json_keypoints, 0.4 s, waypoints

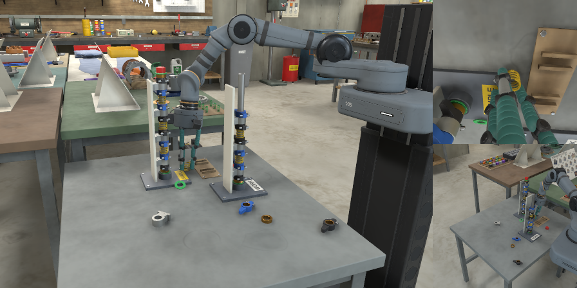R 540 -371 25, 13 10 -99, -80 -58 -17, 31. Base. Camera 1031 709 529, -47 -82 -34, -87 49 1
{"arm": {"points": [524.2, -382.7, 143.0, 560.8, -355.7, 29.0, 519.7, -385.4, 20.3]}, "base": [0.0, 0.0, 0.000]}

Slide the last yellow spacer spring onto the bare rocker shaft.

{"arm": {"points": [516.5, -377.9, 198.4, 550.5, -346.6, 85.4, 517.4, -375.2, 76.4]}}
